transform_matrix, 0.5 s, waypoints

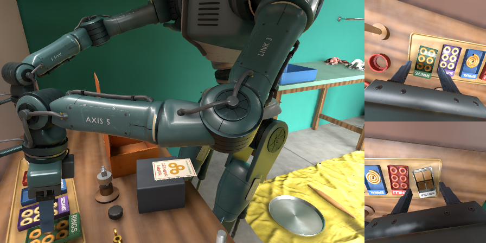R 564 -180 73, 0 0 -100, 22 -97 0, 69. L 549 143 74, 17 0 -98, -8 -100 -1, 68. Base. Camera 494 568 413, -46 -79 -40, -87 50 0
right matrix: 0.974 0.224 -0.001 0.564 0.224 -0.974 -0.004 -0.180 -0.002 0.004 -1.000 0.073; gripper: 0.069
left matrix: 0.982 -0.077 0.173 0.549 -0.078 -0.997 -0.004 0.143 0.173 -0.010 -0.985 0.074; gripper: 0.068
base: 0.000 0.000 0.000

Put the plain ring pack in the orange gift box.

left matrix: 0.980 -0.094 0.175 0.550 -0.094 -0.996 -0.007 0.142 0.175 -0.009 -0.985 0.023
